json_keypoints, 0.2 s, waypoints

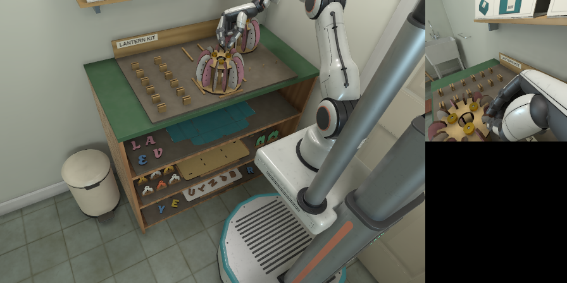R 684 -3 1014, -42 50 -75, 77 64 -1, 0, tips 21 55 176, 33 75 178, 9 77 178, -14 61 79, -31 59 72. Base. Camera -265 678 1699, 54 -37 -75, -51 -86 7
{"arm": {"points": [734.7, -63.8, 1104.1, 676.3, -9.8, 1013.7, 691.7, 3.0, 1013.6], "thumb": [21.2, 55.3, 176.2], "index": [32.8, 75.3, 178.2], "middle": [9.1, 76.9, 177.5], "ring": [-14.1, 60.9, 79.5], "little": [-31.2, 59.3, 71.8]}, "base": [0.0, 0.0, 0.000]}

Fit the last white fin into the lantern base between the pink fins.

{"arm": {"points": [734.9, -63.6, 1096.5, 676.4, -9.7, 1006.1, 691.8, 3.1, 1005.9], "thumb": [25.4, 89.4, 161.2], "index": [29.3, 56.9, 170.1], "middle": [7.6, 61.7, 169.6], "ring": [-14.7, 60.6, 79.2], "little": [-30.6, 59.3, 71.7]}, "base": [0.0, -0.1, 0.000]}
